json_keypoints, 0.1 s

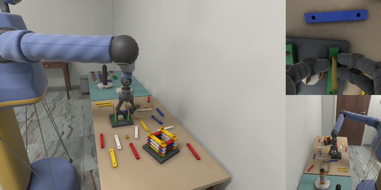R 678 -176 33, 0 0 -100, 100 -7 0, 11, tips 0 -18 159, 15 16 160, -15 15 160. Base. Camera 355 -1170 644, 38 84 -40, 92 -39 5
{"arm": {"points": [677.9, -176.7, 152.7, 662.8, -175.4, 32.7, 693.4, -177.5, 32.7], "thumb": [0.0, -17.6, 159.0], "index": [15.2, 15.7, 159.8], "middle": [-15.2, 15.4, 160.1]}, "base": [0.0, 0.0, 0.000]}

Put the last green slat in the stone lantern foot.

{"arm": {"points": [677.3, -176.8, 152.5, 661.0, -175.4, 32.5, 693.8, -177.7, 32.5], "thumb": [0.0, -19.6, 159.0], "index": [15.2, 17.2, 159.8], "middle": [-15.2, 16.9, 160.1]}, "base": [0.0, 0.2, 0.000]}
